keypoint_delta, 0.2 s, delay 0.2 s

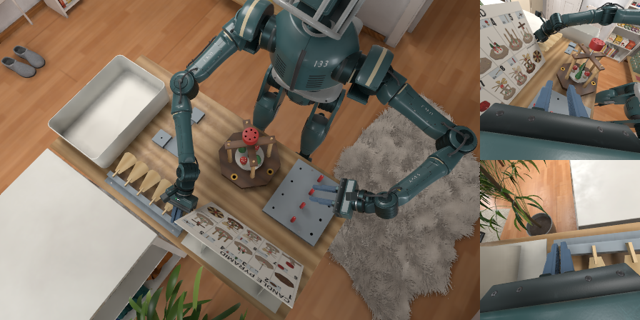R -241 1188 216, -29 71 -64, -88 7 47, 5. L 234 1009 268, -83 47 29, 33 -1 94, 29. Base. Camera 2078, 0 94 35, 100 1 0

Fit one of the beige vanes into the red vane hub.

R516448538526501495531500484 L500501500 B500500500
